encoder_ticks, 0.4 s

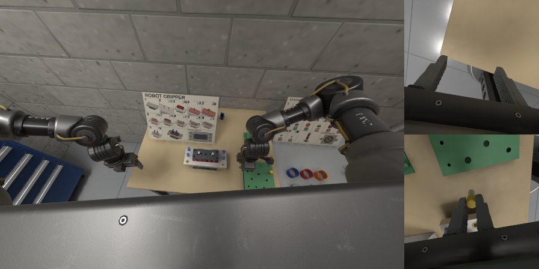R joints 75 30 -122 124 -62 -32 98, 327 -221 113, 0 0 -100, -99 15 0, 14. L joints 82 49 -122 128 -61 -27 -17, 336 316 151, 0 0 -100, 0 -100 0, 76. Torso joints 913. Base. Camera 117 -5 793, 51 -3 -86, -6 -100 0
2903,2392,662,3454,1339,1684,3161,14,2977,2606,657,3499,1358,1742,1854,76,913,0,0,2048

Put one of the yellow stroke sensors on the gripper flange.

2925,2244,697,3395,1294,1751,3273,0,2974,2603,657,3497,1359,1740,1854,76,915,0,0,2048
